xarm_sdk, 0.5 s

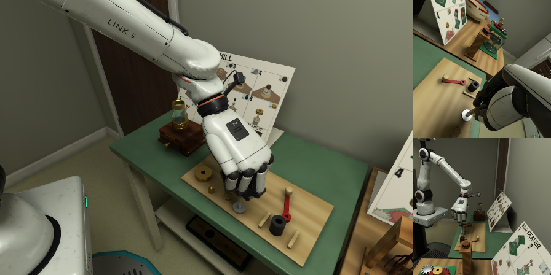R 547 -90 102, 0 0 -100, 24 -97 0, 1, tips 22 51 176, 33 72 178, 8 73 177, -14 58 83, -30 58 75. Base. Camera 330 -362 513, 33 72 -61, 90 -43 -2
arm.set_servo_cartesian([546.9, -89.9, 102.5, 179.8, -0.2, 14.1])
arm.set_gripper_position(4)
arm.move_thumb(21.5, 50.7, 175.8)
arm.move_index(33.2, 71.8, 177.6)
arm.move_middle(8.3, 73.4, 177.1)
arm.move_ring(-13.7, 58.2, 82.7)
arm.move_little(-30.3, 58.3, 74.8)
base.move(0.0, 0.0, 0.0)

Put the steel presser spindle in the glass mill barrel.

arm.set_servo_cartesian([539.7, -39.1, 164.8, 179.7, -0.2, 21.6])
arm.set_gripper_position(0)
arm.move_thumb(21.6, 58.2, 173.9)
arm.move_index(32.2, 67.9, 176.4)
arm.move_middle(8.3, 68.4, 175.1)
arm.move_ring(-14.8, 60.5, 79.6)
arm.move_little(-30.3, 59.0, 72.7)
base.move(0.0, -0.2, 0.0)
